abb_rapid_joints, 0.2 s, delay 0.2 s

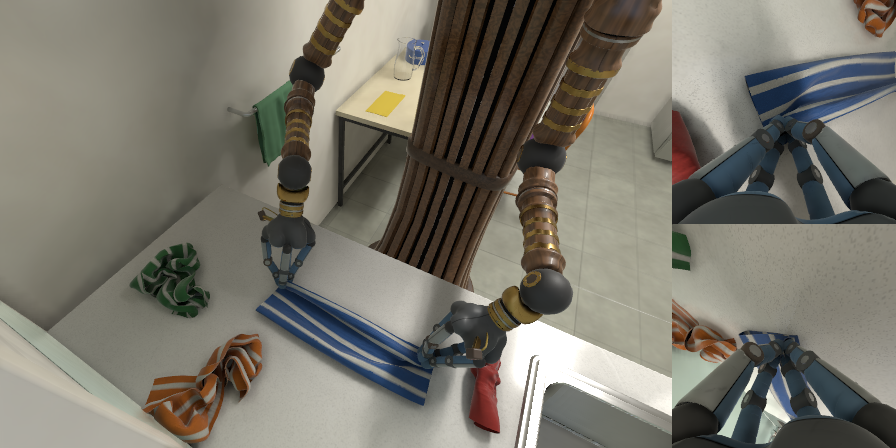R joints 77 32 -113 103 20 -59 -88, 634 -149 941, 47 21 -86, -61 78 -15, 0, tips 0 -11 182, 10 1 184, -2 7 182, -12 -5 182. L joints 14 -9 3 104 34 -74 110, 587 242 942, 48 -41 -78, 48 -62 62, 0, tips 0 8 181, 10 0 184, -5 -10 183, -13 2 184. Torso joints 636. Camera 936 250 1701, -53 -40 -75, -61 79 0
T_ROB_R: MoveAbsJ [77.3,32.4,-113.4,103.1,20.0,-59.2,-88.2], vmax, fine, tool0;
T_ROB_R: g_MoveTo 0.0;
T_ROB_R: Set_thumb [0.0,-11.3,181.6];
T_ROB_R: Set_index [9.7,1.0,183.6];
T_ROB_R: Set_middle [-2.2,7.0,182.2];
T_ROB_R: Set_ring [-12.3,-4.7,181.6];
T_ROB_L: MoveAbsJ [14.3,-8.9,2.8,104.2,34.0,-74.4,110.2], vmax, fine, tool0;
T_ROB_L: g_MoveTo 0.0;
T_ROB_L: Set_thumb [0.0,8.2,180.5];
T_ROB_L: Set_index [9.6,-0.3,183.5];
T_ROB_L: Set_middle [-5.4,-9.9,183.2];
T_ROB_L: Set_ring [-12.5,1.7,184.2];
Set_torso [636.1];

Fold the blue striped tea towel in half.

T_ROB_R: MoveAbsJ [77.8,32.9,-113.7,104.0,20.3,-59.8,-88.1], vmax, fine, tool0;
T_ROB_R: g_MoveTo 9.1;
T_ROB_R: Set_thumb [0.0,-25.4,178.6];
T_ROB_R: Set_index [22.8,0.0,180.0];
T_ROB_R: Set_middle [-0.2,22.0,177.7];
T_ROB_R: Set_ring [-25.4,-0.8,178.1];
T_ROB_L: MoveAbsJ [14.4,-9.2,3.0,105.2,33.7,-75.1,110.5], vmax, fine, tool0;
T_ROB_L: g_MoveTo 10.4;
T_ROB_L: Set_thumb [0.0,23.8,178.5];
T_ROB_L: Set_index [21.5,-0.4,178.5];
T_ROB_L: Set_middle [-1.6,-22.0,179.7];
T_ROB_L: Set_ring [-21.6,-0.3,178.2];
